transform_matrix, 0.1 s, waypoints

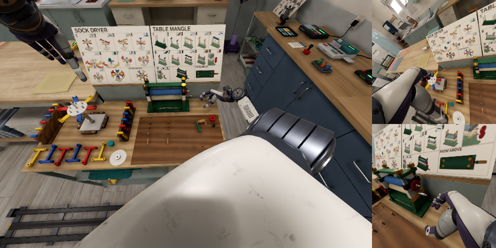R 461 -475 95, 31 67 -68, 91 -40 2, 51, tips 15 14 125, 23 79 125, 7 80 125, -10 40 66, -22 39 59. L 563 -5 477, 0 0 -100, -100 0 0, 96, tips 15 12 123, 21 -106 124, 4 -106 125, -13 -107 122, -28 -104 102. Base. Head -39 57. Camera 104 -44 691, 42 -34 -84, -63 -78 0
right matrix: 0.264 0.914 0.308 0.461 0.626 -0.405 0.666 -0.475 0.734 0.017 -0.679 0.095; gripper: 0.051; thumb: 0.015 0.014 0.125; index: 0.023 0.079 0.125; middle: 0.007 0.080 0.125; ring: -0.010 0.040 0.066; little: -0.022 0.039 0.059
left matrix: 0.000 -1.000 -0.001 0.563 -1.000 0.000 -0.001 -0.005 0.001 0.001 -1.000 0.477; gripper: 0.096; thumb: 0.015 0.012 0.123; index: 0.021 -0.106 0.124; middle: 0.004 -0.106 0.125; ring: -0.013 -0.107 0.122; little: -0.028 -0.104 0.102
base: 0.000 0.000 0.000
head: -0.676 0.999

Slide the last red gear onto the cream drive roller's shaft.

right matrix: 0.242 0.953 0.180 0.428 0.834 -0.299 0.464 -0.480 0.496 0.038 -0.868 0.078; middle: 0.007 0.081 0.125; ring: -0.010 0.040 0.065
left matrix: 0.000 -1.000 0.000 0.563 -1.000 0.000 0.000 -0.005 0.000 0.000 -1.000 0.478
head: -0.694 0.987
